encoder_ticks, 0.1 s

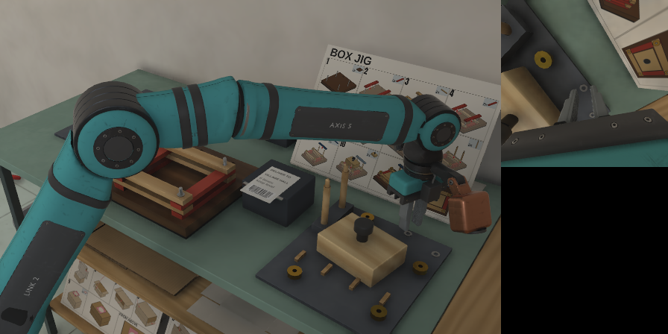R joints 46 29 73 0 78 78, 665 -633 40, 0 0 -100, 83 -56 0, 23. Base. Camera -252 -759 730, 74 40 -54, 47 -88 -1
2575,2375,2882,2048,2933,2935,23,0,0,2048

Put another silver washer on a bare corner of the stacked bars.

2576,2375,2883,2048,2931,2935,23,0,0,2048
